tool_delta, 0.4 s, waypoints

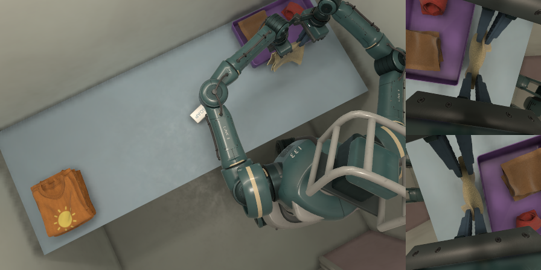R 385 1087 511, -13 97 -20, -44 12 89, 8. L 302 1083 473, 30 95 2, 45 -12 -88, 11. Base. Camera 2061, 0 99 13, 100 0 0

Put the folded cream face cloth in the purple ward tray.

R498497509501500500497 L497503509499500500494 B500500500
